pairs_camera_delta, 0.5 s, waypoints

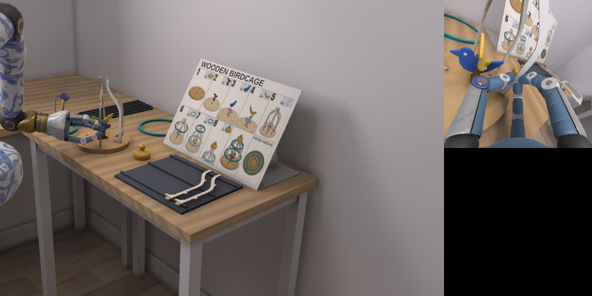R -375 -54 1646, 98 13 16, 11 33 -94, 5, tips 0 -14 145, 8 5 144, -8 4 147. Base. Camera 1478, 6 -92 -38

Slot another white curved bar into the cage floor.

position x=-1 y=+5 z=+2 rotation rx=+0.0 ry=-0.1 rz=+0.0 grip=+24 thumb thumb_x=+0 thumb_y=+31 thumb_z=-23 index index_x=-24 index_y=-21 index_z=-23 middle middle_x=+28 middle_y=-24 middle_z=-27 | base forward=+0 left=+0 turn_left=+0.0
